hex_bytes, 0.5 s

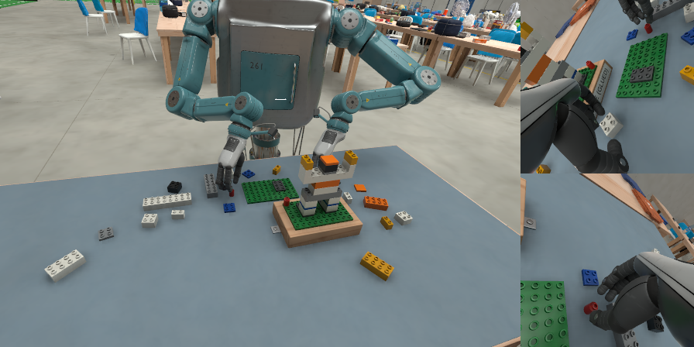R -57 479 627, 0 100 0, -49 0 -87, 25, tips 15 27 124, 24 66 126, 6 67 125. L 208 472 694, 1 100 0, 49 0 87, 27, tips 16 -18 106, 16 -76 108, 7 -43 74. Base. Camera 524, 3 57 82, 100 -6 0

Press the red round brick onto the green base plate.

800800800800800800BE080080080080080080080080080061E9B18C27F5803BBCB91800800800800800800800800800800800800
